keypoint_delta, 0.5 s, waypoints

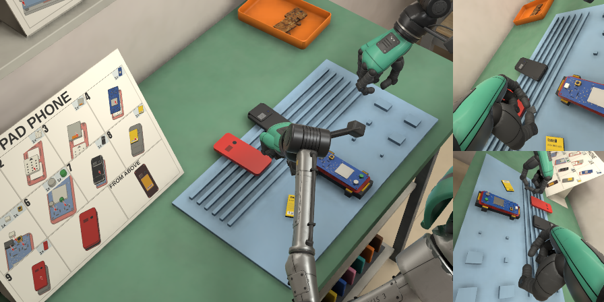R 309 1091 1047, 0 100 0, -91 0 -42, 6, tips 17 32 106, 18 62 108, 6 43 74, -10 40 66, -21 39 59. L 116 1114 871, 1 100 0, 29 -1 -96, 1, tips 18 -34 106, 19 -57 108, 6 -44 66, -10 -41 59, -21 -41 54. Base. Camera 1180, -1 78 63, 100 1 0

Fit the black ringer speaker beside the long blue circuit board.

R500500500t500500500i500500500m500500500r500500500l500500500 L567506521504501509491501491t500497499i501502498m500500500r500500501l500500500 B500500500
